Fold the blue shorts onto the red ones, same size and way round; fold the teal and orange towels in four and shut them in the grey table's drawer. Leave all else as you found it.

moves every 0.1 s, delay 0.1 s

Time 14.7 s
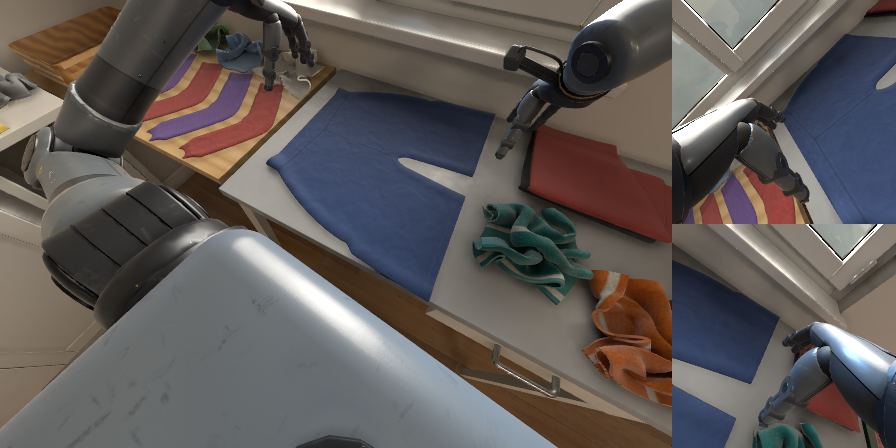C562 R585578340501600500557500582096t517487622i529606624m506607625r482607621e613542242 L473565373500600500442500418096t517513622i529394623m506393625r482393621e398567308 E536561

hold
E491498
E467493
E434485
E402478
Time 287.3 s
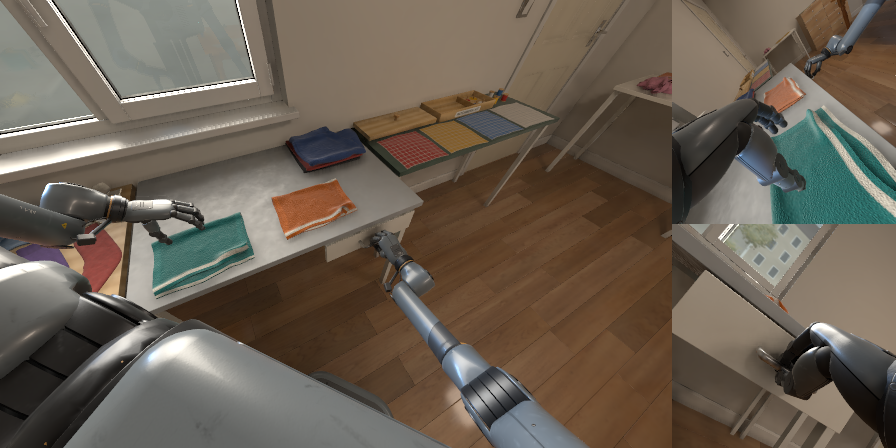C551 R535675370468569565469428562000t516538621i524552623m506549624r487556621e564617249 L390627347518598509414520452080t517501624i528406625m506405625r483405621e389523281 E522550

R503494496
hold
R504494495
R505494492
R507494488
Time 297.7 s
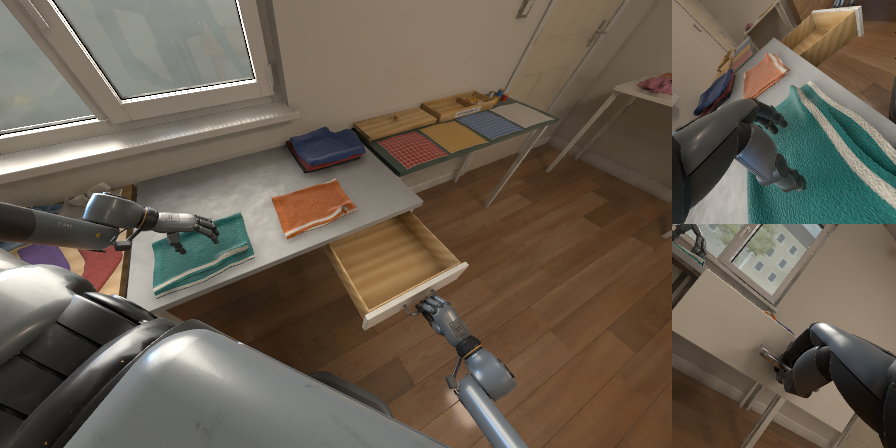C550 R564676310467569565469428562000t516542621i524551624m506547624r487554620e588614192 L391644349503600502412504452080t517501624i528406625m506405625r483405621e385534282 E522550

L499503500
L499506500
L500508500
Rt507533482r500497499 L500507501
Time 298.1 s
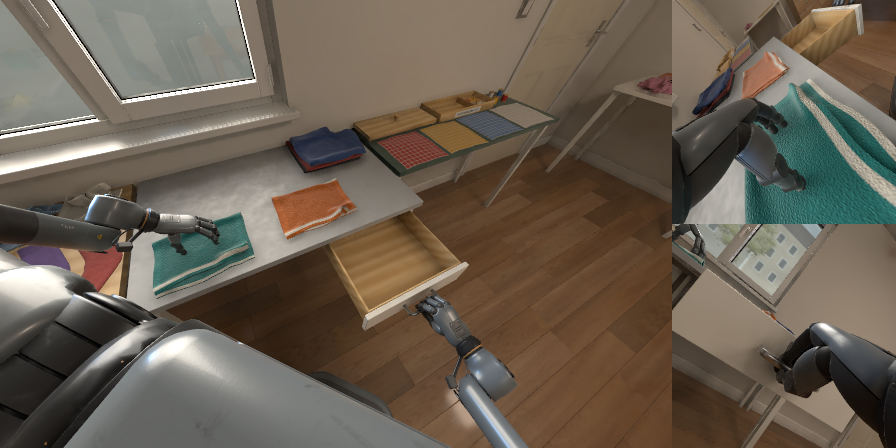C550 R564676310467569565469428562000t516542621i524551624m506547624r487554620e588614192 L391646350503600502413504452080t517501624i528406625m506405625r483405621e384536282 E522550

L500504500
L500501499500500500500
hold
Lt500500499
hold
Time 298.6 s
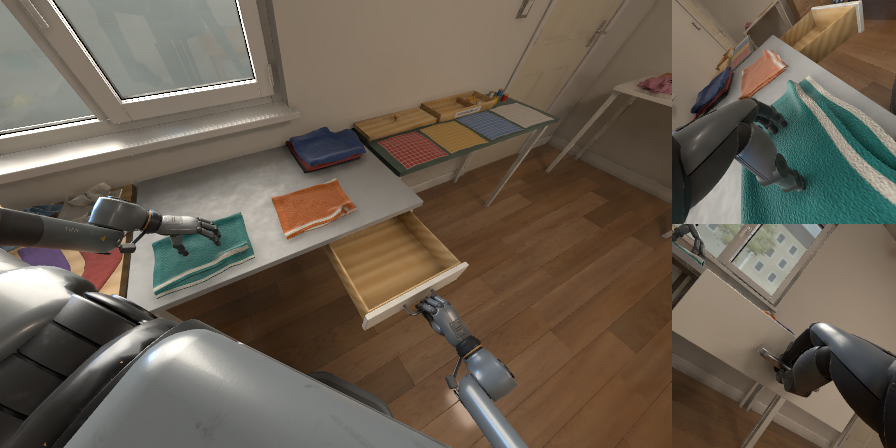C550 R564676310467569565469428562000t516542621i524551624m506547624r487554620e588614192 L391648350503600502413503452080t517502624i528406625m506405625r483405621e384538282 E522550

hold
L500500499
L500501499
L500502499
L500502499t500499501
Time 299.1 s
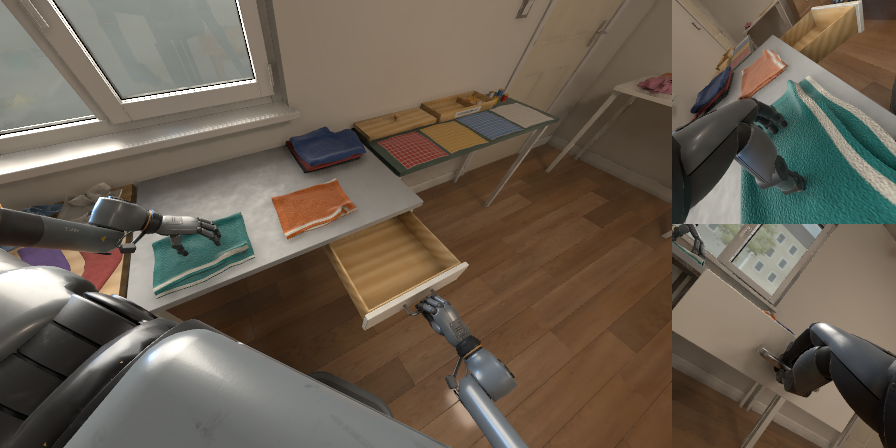C550 R564676310467569565469428562000t516542621i524551624m506547624r487554620e588614192 L391648350503600502413503452080t517502623i528406625m506405625r483405621e384539282 E522550

Rt507534481
L500502499
hold
hold
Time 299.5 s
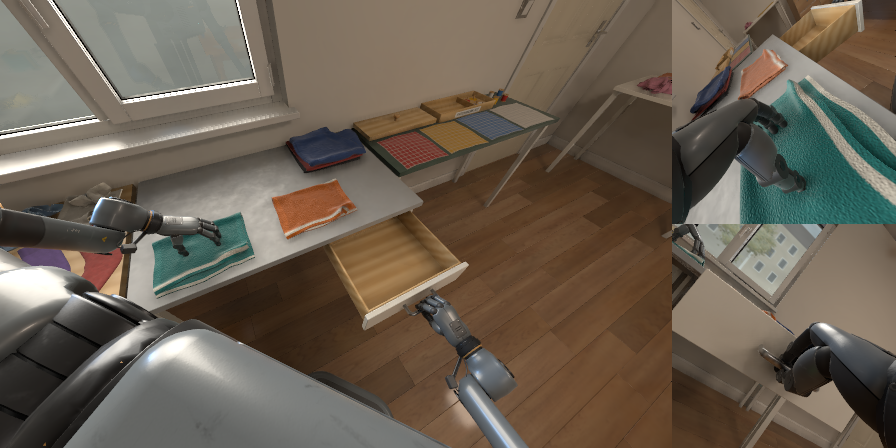C550 R564676311467569565469428562000t516542621i524551624m506547624r487554620e588614192 L391648350503600502413503452080t517502624i528406625m506405625r483405621e383539282 E522550

L500503499
hold
Lt500498500
Li500499500
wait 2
Lt500494500i500505500m500505500r501506500
hold
Lt500493500m500505500r501506500
Lt500493500i500505500m500505500r501506500
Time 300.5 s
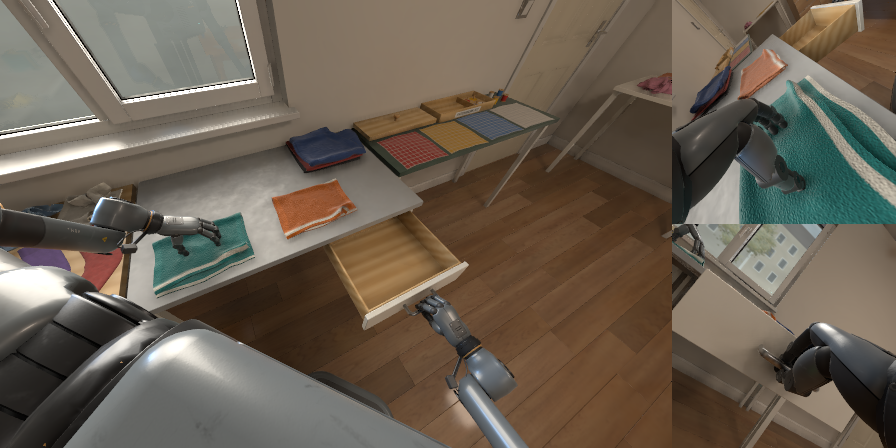C550 R564676311467569565469428562000t516542621i524551624m506547625r487554621e588614192 L391649350503600502413503452076t516501623i528408625m506408624r484410621e383539282 E522550

Lt500493500i499505500m500505500r501506500
L499503499t501492501i499505500m500505500r500505500
Lt501492501i499505500m500505500r500505500
Rt507534479i498477488m500488493 Li499505500m500505500r500505500
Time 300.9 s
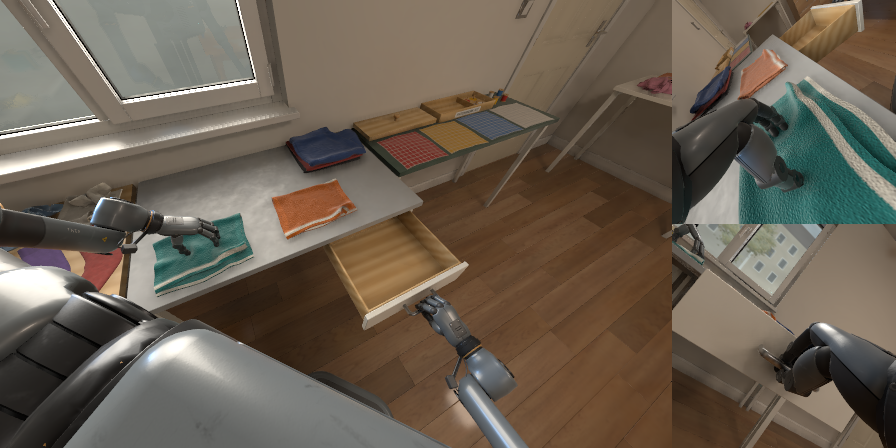C550 R564676311467569565469428562000t516542621i524551624m506547625r487554621e588614192 L391649350503600502413503452069t516497623i527412625m506411624r484416621e383539282 E522550

Li499505500m500505500r500505500
Li500505500m500505500r500505500
Li500505500m500505500r500505500
Li500505500m500505500r500505500
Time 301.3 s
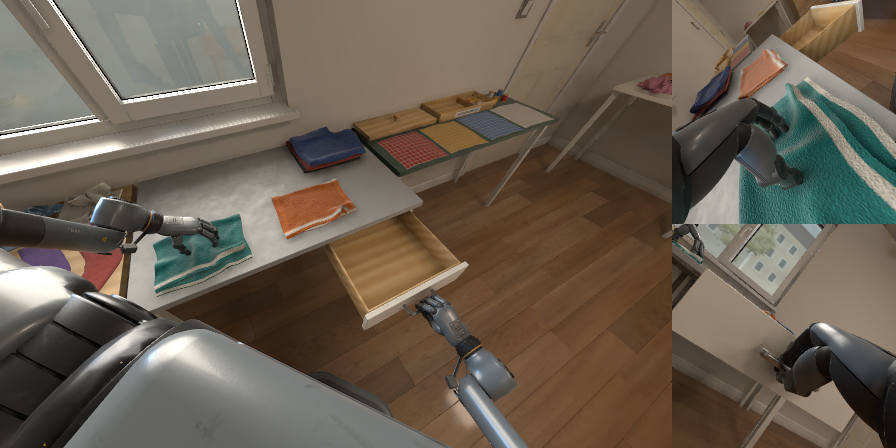C550 R564676311467569565469428562000t516542621i524552624m506547625r487554621e588614193 L391649350503600502413503452062t516495624i527417625m506416624r485421621e383539282 E522550

Li500505500m500505500r500505500
Lt500499500i500505500m500505500r500505500
Li500505500m500505500r500504500
L499502499i500505500m500505500r500504500
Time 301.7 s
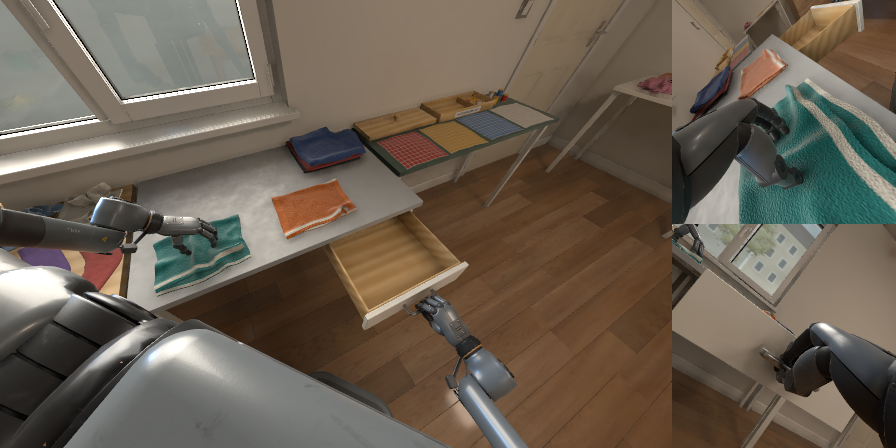C550 R564676311467569565469428562000t516542621i524552624m506547625r487554621e588614193 L391649350503600502413503452057t517495624i526421625m506421624r485427621e383539282 E522550

L499503499i500505500m500505500r500504500
Li500505500m500505500r500504500
Li500505500m500505500r500504500
Li500505500m500505500r500504500
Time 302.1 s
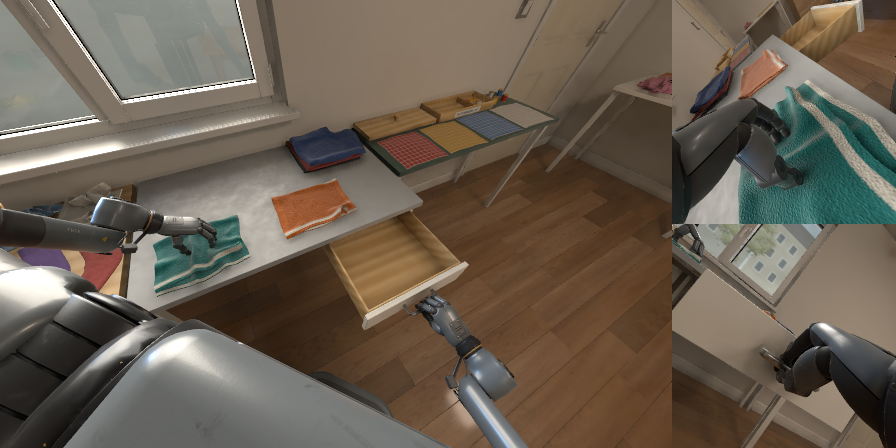C550 R564676311467569565469428562000t516542621i524552624m506547625r487554621e588614193 L391648350503600502413503452052t516496623i526427625m506427624r486433621e383539282 E522550

Li499505500m500505500r500504500
Li499506500m500505500r500504500
Li499506500m500505500r500504500
Li499506499m500505500r500505500
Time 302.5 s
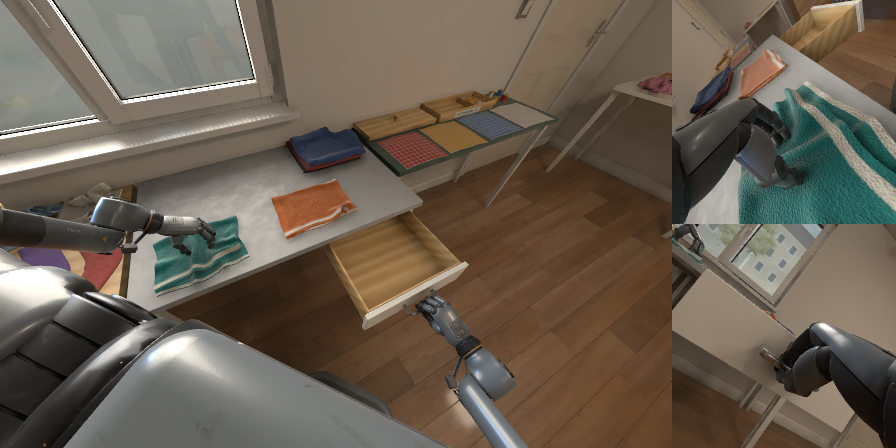C550 R564676311467569565469428562000t516542621i524552624m506547625r487554621e588614193 L391648350503600502413503452047t516496623i525432625m506432624r486437621e383539282 E522550

Li499507499m500505500r500505500
Lm500505500r500505500
Li500504500m500505500r500505500
Li500504500m500504500r500505500
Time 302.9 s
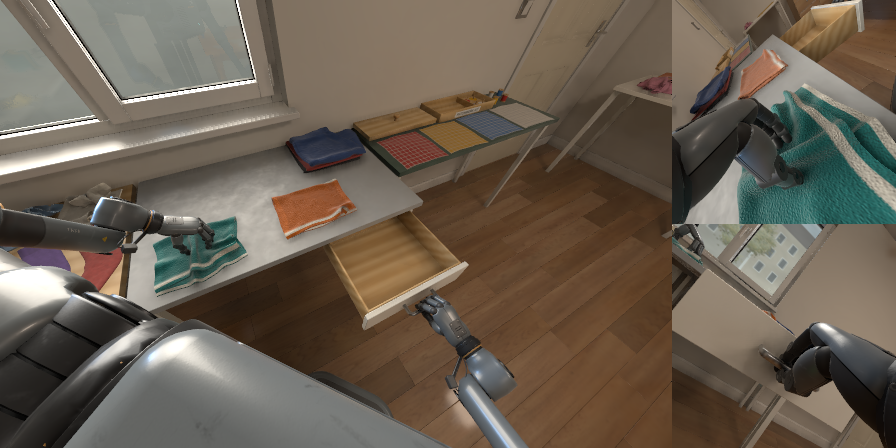C550 R564676311467569565469428562000t516542621i524552624m506547625r487554621e588614193 L391648350503600502413503452041t516495623i525438624m506437624r486442621e383539282 E522550

Li500504500m500505500r500505500
Li500505500m500505500r500505500
Li500505500m500505500r500505500
Li499505500m500505500
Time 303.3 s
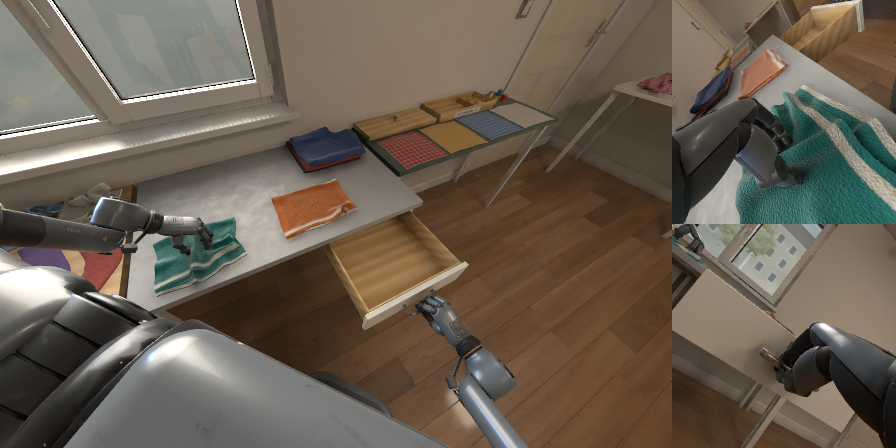C550 R564676311467569565469428562000t516542621i524552624m506547625r487554621e588614193 L391648350503600502413503452037t516495623i524442625m506442624r487448621e383539282 E522550

Li499506500m500505500
Li499506499m500505500
Li499506498m500505500
L498503498t501486500m500501499
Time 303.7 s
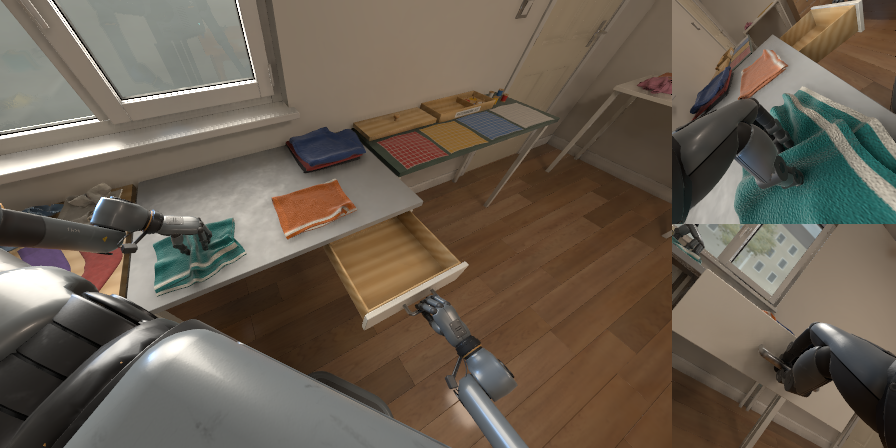C550 R564676311467569565469428562000t516542621i524552624m506547625r487554621e587614193 L391648350503600502413503452031t516496623i524448625m506448625r487452621e383539282 E522550

Lt501475498i499508497m500504498
Lt502465495i499513495m500506496
Lt503467493i499515493m500509496
Lt503473493m500509497
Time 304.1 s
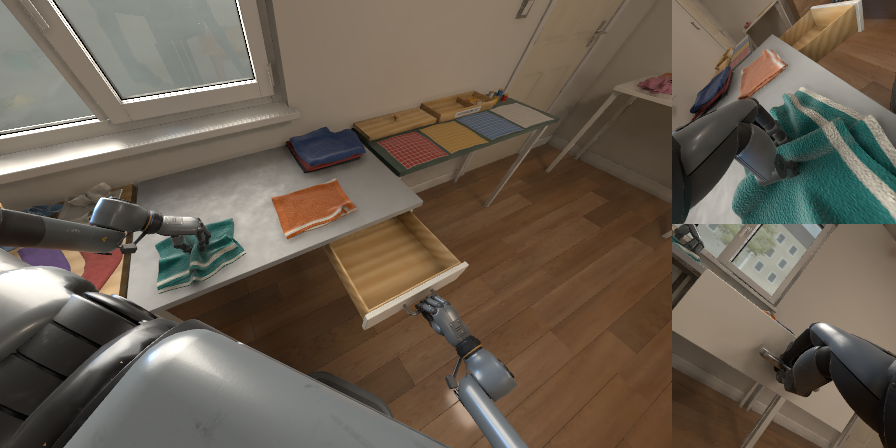C550 R564676311467569565469428562000t516542621i524552624m506547625r487554621e588614192 L391649350503600502413503452011t516480623i523455623m506451623r487452621e383539282 E522550

Lt503473493i499512494
L500503499
Lt503473493
Lt503472493
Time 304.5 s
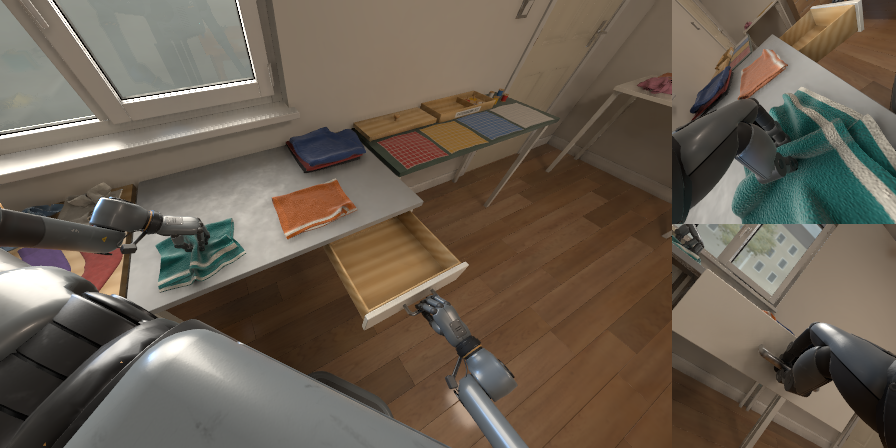C550 R564676311467569565469428562000t516542621i524552624m506547625r487554621e588614193 L391649350503600502413503452007t516477623i523454623m506454624r487452621e383539282 E522550

Lt503472492
hold
hold
hold
hold
hold
hold
hold
Rt508535479m500489494r500497499
L500502499
hold
L500503499
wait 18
L500501499
L500499499
L500495499t503472492
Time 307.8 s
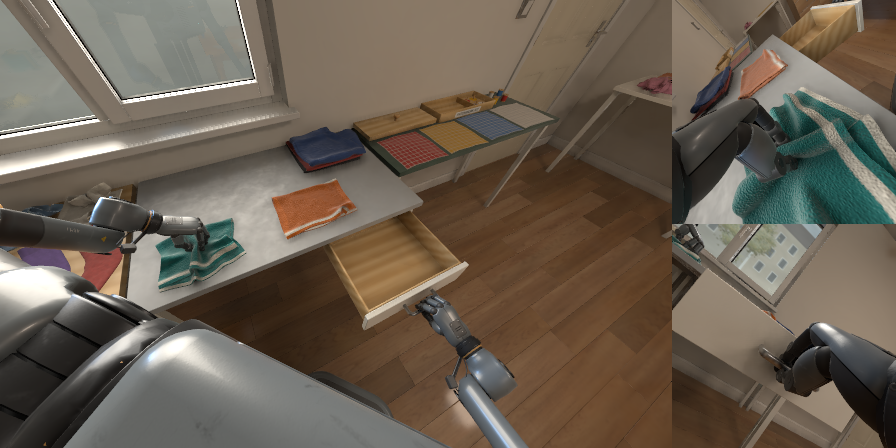C550 R564676311467569565469428562000t516542621i524552624m506547625r487554621e588614192 L391648350503600502413503452007t517477623i523454623m506453624r487452621e383539282 E522550

L500492499
L500490499
L500489500
L499489500
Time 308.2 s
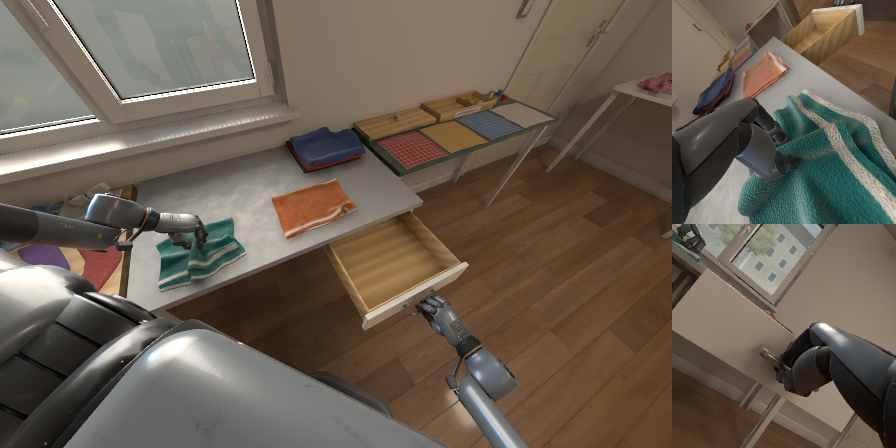C550 R564676310467569565469428562000t516542621i524552624m506547625r487554621e588614192 L391645350503600502413504452006t517476623i523453624m506453624r487452621e384536282 E522550

L499489499
L500489499
L500489499
L499489499
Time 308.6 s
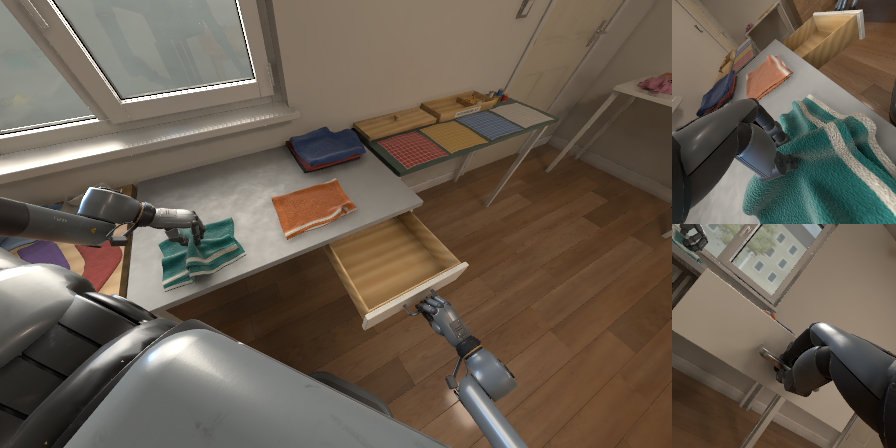C550 R564676310467569565469428562000t516542621i524552624m506547625r487554621e588614192 L391640350503600502413504452006t517476623i523453624m506453624r487452621e386532282 E522550

L499489499
L500489499
L500489499
L499490499
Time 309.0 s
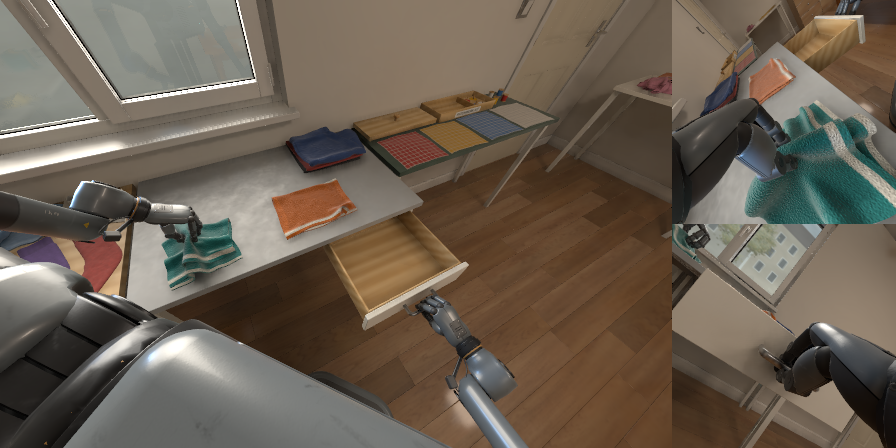C550 R564676310467569565469428562000t516542621i524552624m506547625r487554621e588614192 L391636350503600502413504452006t517476623i523453624m506453624r487452621e387528282 E522550

L500491499
L500492499
L500495499
hold
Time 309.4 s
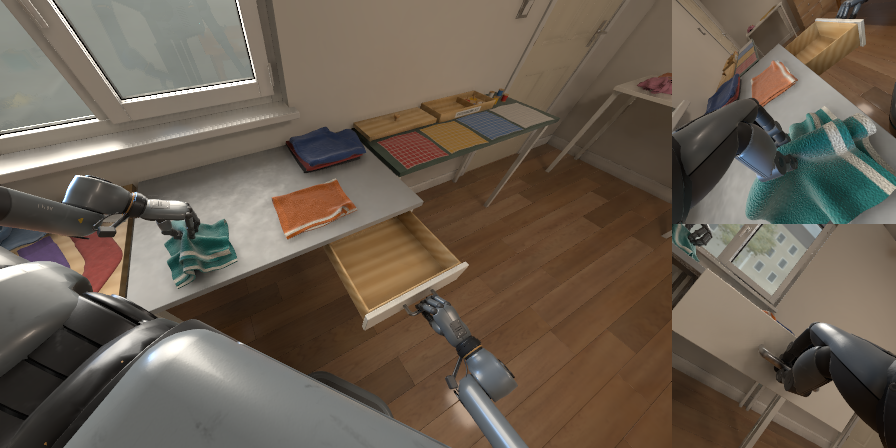C550 R564676310467569565469428562000t516542621i524552624m506547625r487554621e588614192 L391632350503600502412504452006t517476623i523453624m506453624r487452621e388525282 E522550

hold
L499499499
hold
L500501499
Rt508535478i498477489m500489493r500497499 L500505499
L500509499
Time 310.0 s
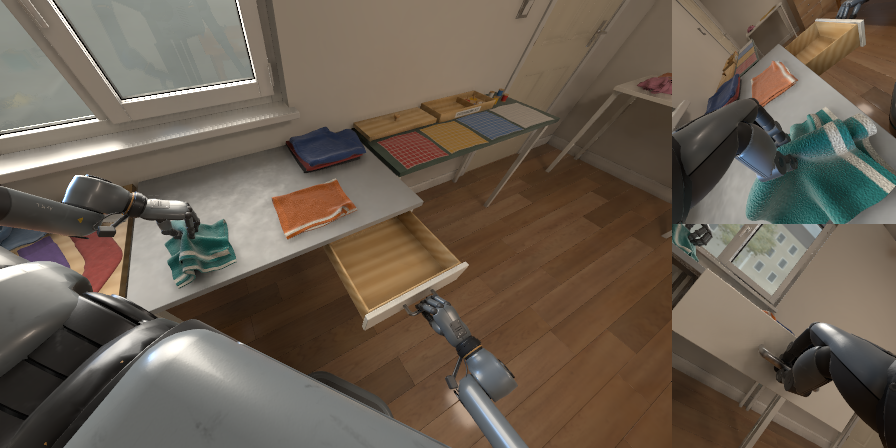C550 R564676310467569565469428562000t516542621i524552624m506547625r487554621e588614192 L391633350503600502412504452006t517476623i523453624m506453624r487452621e388525282 E522550

L500511499
L500511499
L500512499
L500512499
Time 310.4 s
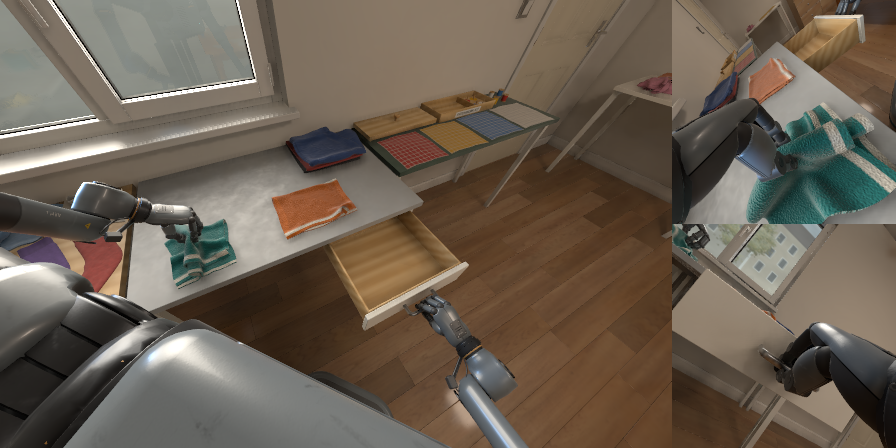C550 R565676310467569565469428562000t516542621i524552625m506547625r487554621e588614192 L391637350503600502412504452006t517476623i523453624m506453624r487452621e387529282 E522550

L500512499
L500511499
L500511499
L500511499
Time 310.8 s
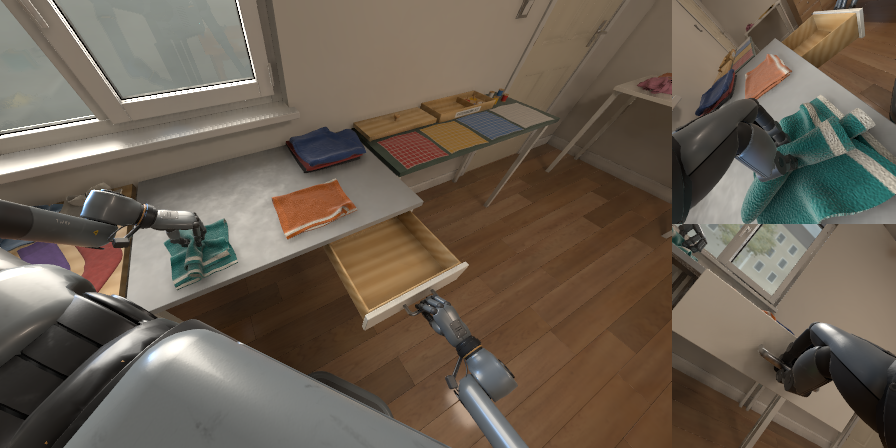C550 R564676310467569565469428562000t516542621i524552625m506547625r487554621e588614192 L391643350503600502413504452006t517476623i523453624m506453624r487452621e385534282 E522550

L500510499
Ri498475488m500490494 L499507499
L500506498
hold
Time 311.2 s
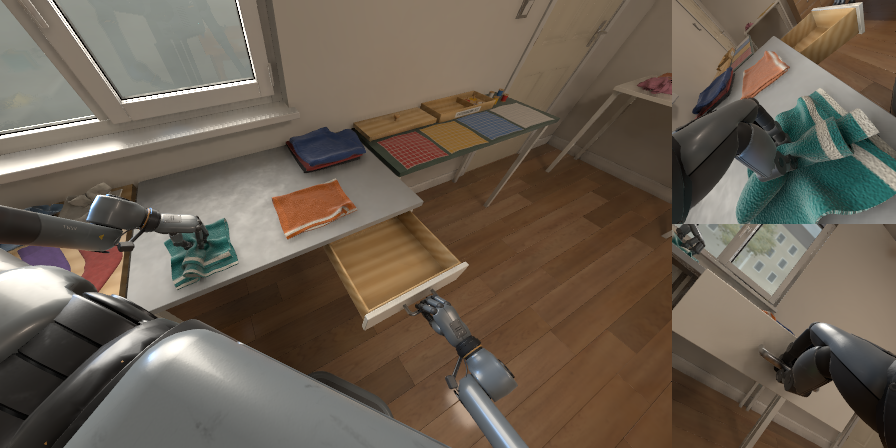C550 R564676310467569565469428562000t516542621i524552625m506547625r487554621e588614192 L391646350503600502413504452006t517476623i523453624m506453624r487452621e384537282 E522550

L500503499
hold
hold
Ri498474486
hold
hold
L500502498
hold
hold
L500502498
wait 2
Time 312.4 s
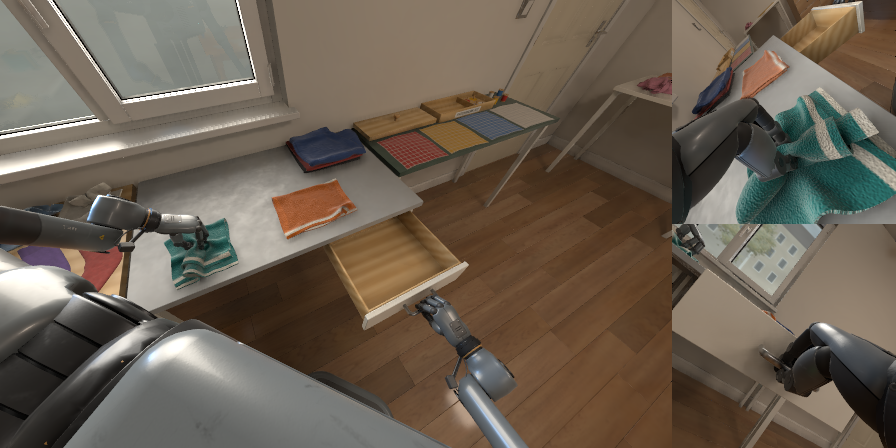C550 R564676311467569565469428562000t516542621i524552625m506547625r487554621e588614192 L390647350503600502413503452006t517476623i523453624m506453624r487452621e384538282 E522550

L500502499t503474492i499513493m500506496
Lt501485497i500499500m500493501r499488503
Lt500509501i503471504m500468503r497467503
Lt500525501i504457502m500458502r496457500
Lt500530500i504454499m500458499r497466498
